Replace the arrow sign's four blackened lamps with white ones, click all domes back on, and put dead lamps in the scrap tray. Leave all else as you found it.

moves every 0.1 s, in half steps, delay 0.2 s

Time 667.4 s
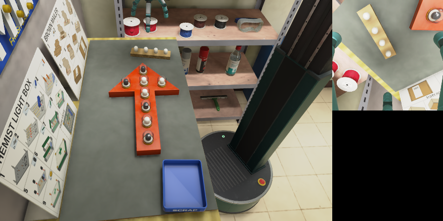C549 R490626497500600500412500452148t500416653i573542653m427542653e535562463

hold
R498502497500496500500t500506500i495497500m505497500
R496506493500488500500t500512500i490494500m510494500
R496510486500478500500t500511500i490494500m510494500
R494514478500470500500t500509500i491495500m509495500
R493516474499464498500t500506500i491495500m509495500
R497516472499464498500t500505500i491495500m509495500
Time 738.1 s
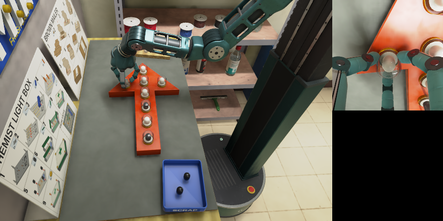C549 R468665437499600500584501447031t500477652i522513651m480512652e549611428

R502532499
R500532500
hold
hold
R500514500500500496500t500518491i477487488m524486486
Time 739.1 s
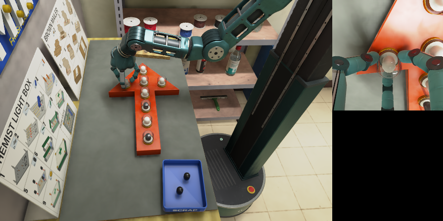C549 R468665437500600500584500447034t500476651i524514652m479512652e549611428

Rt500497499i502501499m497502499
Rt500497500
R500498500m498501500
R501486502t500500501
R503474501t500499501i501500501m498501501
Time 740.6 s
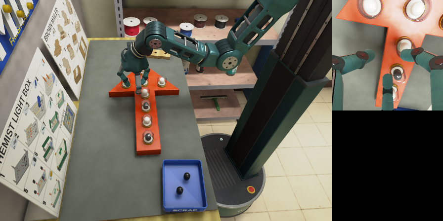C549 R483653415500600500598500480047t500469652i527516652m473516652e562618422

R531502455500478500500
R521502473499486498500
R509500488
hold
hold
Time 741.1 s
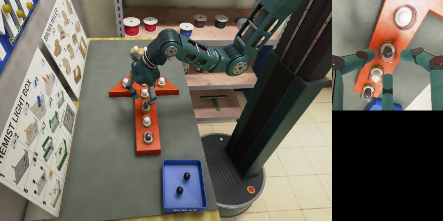C549 R490653405500600500600500499047t500469652i527516652m473516652e567620420

hold
R500510500
R503524501
R503540501
R500550500t500503500i498499500m502499500
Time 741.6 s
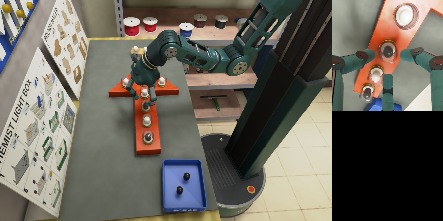C549 R490655405500600500600500498047t500469652i527516652m473516652e567620420

R498542501t500505500i496498500m504498500
R500530500t500505500
R500516500t500505500i496498500m504498500
Rt500505500i496498500m504498500
Rt500499500i496498500m504498500
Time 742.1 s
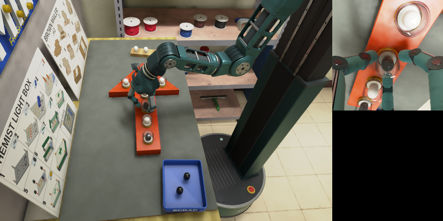C549 R490665405500600500600500498038t500473653i524514652m476514652e570621421

Rt500503499i496498499m504498499
Rt500511496i489493495m512493495
Rt500518493i481489490m519489490
Rt500518491i479488488m521488488
Rt500517492
Ri480488489
R502494499m520488489
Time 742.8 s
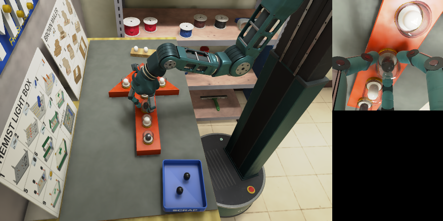C549 R490665405500600500600500498032t500476652i521512652m479512652e571621421

R500488500
R500478500
R500466500
R504454500
R506450501
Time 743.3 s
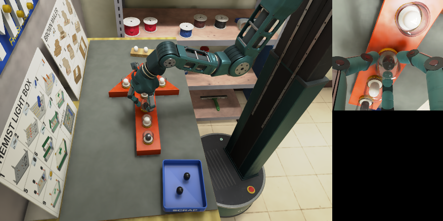C549 R490662405500600500600500498032t500476652i521512652m479512652e570621421

R519458505
R539470509
R564484512
R583496517
R583516517
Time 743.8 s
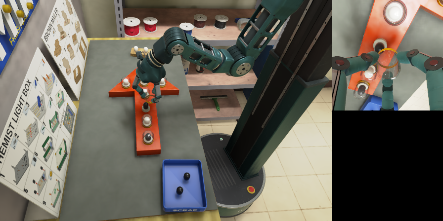C549 R497652406500600500600500498032t500476652i521512652m479512652e571621421

R569538514
R546564510
R528580507
R514574503
R506558501t500513495i485491493m515491493
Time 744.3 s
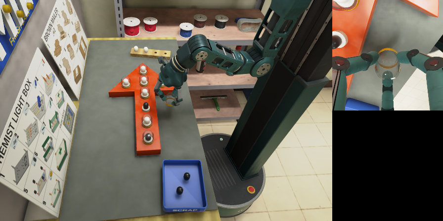C549 R515662410500600500600500498032t500476652i521512652m479512652e591625426

R502538499t500504498i495497498m505497498
R500522500t500499500i501500500m499500500
Rt500499500
Rt500499500i501501500m499501500
Rt500498500i502501500m498501500
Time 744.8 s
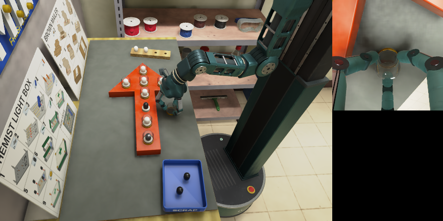C549 R516674410500600500600500498036t500474652i523513652m477513652e596626428

Rt500495500i504502500m496502500
Rt500495500i504502500
hold
hold
R500490500
R500474500
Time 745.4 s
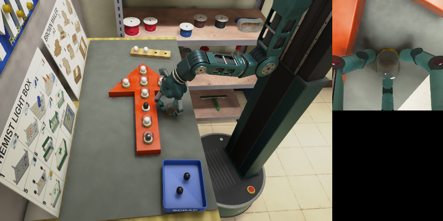C549 R516674410500600500600500498046t500469652i527516652m473515652e596626428

R497454499
R494438499t500503500i498499500m502499500
R481432495t500505500i496498500m504498500
R460436492t500505500
R436456488t500505500i496498500m504498500
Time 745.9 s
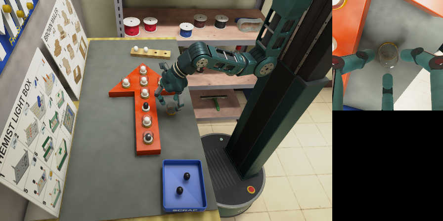C549 R515664410500600500600500498046t500469652i527516652m473515652e594625427

R420478484t500504500i496498500m504498500
R417492483t500501500i499500500m501500500
R428500486t500505499i494496498m506496498
R452506490t500501500i499499500m501499500
R472506493t500505498i495497498m506497498
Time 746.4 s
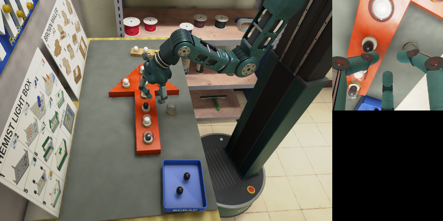C549 R498654406501600500600499498033t500476652i522513652m478512652e574622422

R489504497t500499501i501500501m499501501
Rt500498501
R500502500
hold
hold
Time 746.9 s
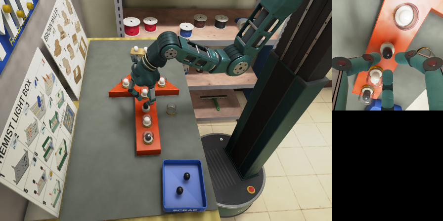C549 R491655405500600500600500498028t500478652i519511652m481511652e568620420

R500508500
R500518500
R500530500
R500538500t500503500i498499500m502499500
R500534500t500505500i496498500m504498500
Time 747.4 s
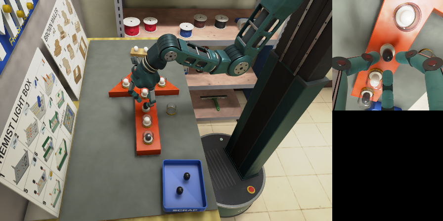C549 R490658405500600500600500498030t500477653i520511652m480511652e569621420

R500524500t500506500
Rt500506500i496498500m504498500
Rt500505500i496498500m504498500
R502500499t500501500i496498500m504497500
Rt500504498i497498498m504498498
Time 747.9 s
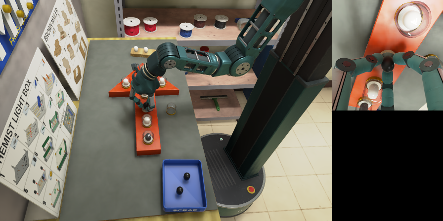C549 R490665405500600500600500498019t500483653i516509653m484509653e570621421

Rt500511494i489494493m512493493
Rt500517491i482489488m519489488
Rt500519490i480488487m521488486
Rm520488487
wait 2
R500494500
R500488500
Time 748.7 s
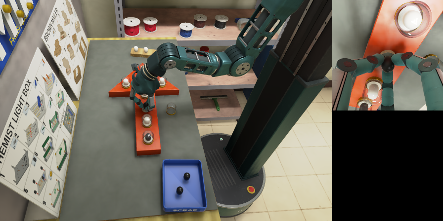C549 R490665405500600500600500498015t500485652i514508651m486508652e571621421

R500478500
R503470501
R502460496
R504450488500498500500
R511454465500492500500
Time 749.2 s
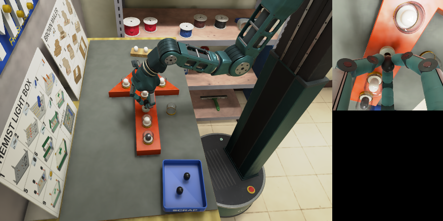C549 R491660405500600500600500498015t500485652i514508651m486508652e570621421

R523466441500488500500
R532482422500484500500
R538492409500482500500
R539498403500482500500
R539498403499480498500
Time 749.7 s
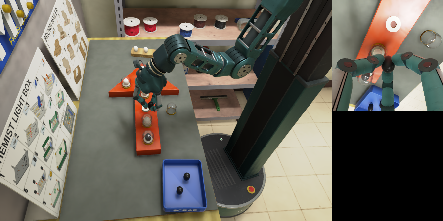C549 R497651388499600500599501510015t500485652i514508651m486508652e570620415

R538498404499480498500
R539498403499480498500
R539500403500480500500
R539500403500480500500
R538502404497482499500
